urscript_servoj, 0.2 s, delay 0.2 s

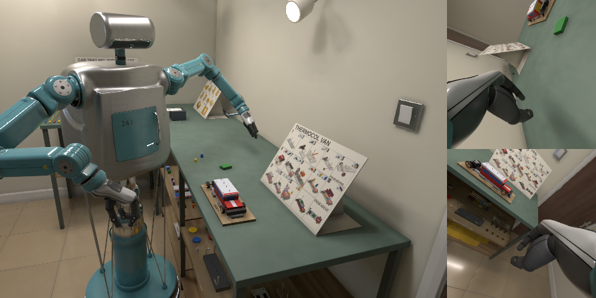R joints 33 63 -34 113 74 -60 -12, 449 -275 111, 0 0 -100, 69 72 0, 8, tips 16 30 124, 15 63 125, 7 44 75. L joints 58 114 -108 82 18 41 31, 229 676 101, 32 27 -91, -83 54 -13, 14, tips 15 -26 124, 15 -67 125, 7 -43 74. Torso joints 362. Base. Camera 1098 -645 600, -59 72 -35, 76 64 4
servoj([0.5836, 1.0927, -0.6020, 1.9675, 1.2885, -1.0454, -0.2017]) # right
rq_move(233) # right
set_thumb([0.016, 0.030, 0.124]) # right
set_index([0.015, 0.063, 0.125]) # right
set_middle([0.007, 0.044, 0.075]) # right
servoj([1.0125, 1.9842, -1.8846, 1.4259, 0.3215, 0.7101, 0.5347]) # left
rq_move(217) # left
set_thumb([0.015, -0.026, 0.124]) # left
set_index([0.015, -0.067, 0.125]) # left
set_middle([0.007, -0.043, 0.074]) # left
set_torso([0.362])
set_base([0.000, 0.000, 0.0000])

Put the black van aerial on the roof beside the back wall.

servoj([0.5836, 1.0932, -0.6024, 1.9695, 1.2867, -1.0466, -0.1998]) # right
rq_move(234) # right
set_thumb([0.016, 0.030, 0.125]) # right
set_index([0.016, 0.064, 0.125]) # right
servoj([1.0152, 1.9856, -1.8877, 1.4255, 0.3237, 0.7123, 0.5314]) # left
set_thumb([0.015, -0.025, 0.125]) # left
set_middle([0.006, -0.043, 0.075]) # left
set_base([0.045, 0.004, -0.1038])
